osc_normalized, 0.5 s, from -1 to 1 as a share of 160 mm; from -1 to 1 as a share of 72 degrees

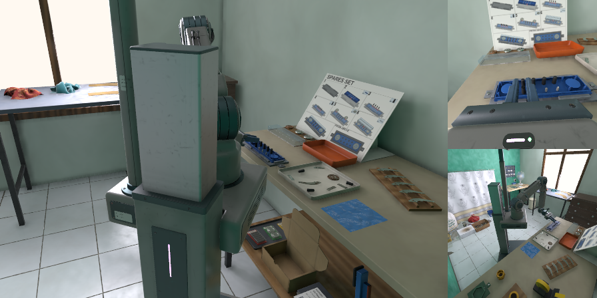R 522 -5 49, 65 -70 -29, -73 -68 0, 15. Base. Camera -671 -270 533, 87 29 -40, 33 -95 2

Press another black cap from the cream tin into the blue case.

[-0.133, -0.205, 0.102, 0.201, 0.102, -0.438, 0.73, 0.000, 0.000, 0.000]
